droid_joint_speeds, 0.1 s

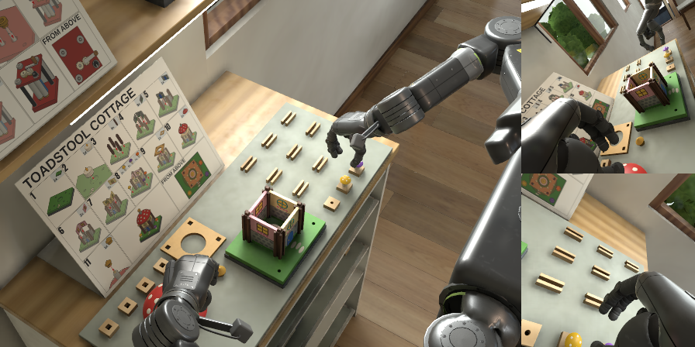R joints 83 61 -89 134 47 -86 88, 402 -223 953, -2 1 -100, 97 -23 -2, 32, tips 15 23 124, 24 70 125, 6 70 125, -9 40 66, -21 39 60. L joints 81 78 -76 109 126 -50 -48, 430 254 1043, 13 -29 -95, -40 86 -31, 20, tips 15 -29 124, 24 -64 125, 6 -65 125, -10 -41 66, -21 -39 60. Torso joints 309. Base. Camera 41 686 2014, 35 -55 -76, -84 -54 0

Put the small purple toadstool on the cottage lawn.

[-0.22, 0.42, -0.07, 0.10, -0.27, 0.29, -0.05, 0.67, 0.000, 0.000, 0.000, 0.000, 0.000, 0.000, 0.000, 0.000, 0.000, 0.000, 0.000, 0.000, 0.000, 0.000, 0.000, 0.00, 0.00, 0.00, 0.00, 0.00, 0.00, 0.00, 0.79, 0.000, 0.000, 0.000, 0.000, 0.000, 0.000, 0.000, 0.000, 0.000, 0.000, 0.000, 0.000, 0.000, 0.000, 0.000, 0.000, 0.000, 0.000, 0.00]
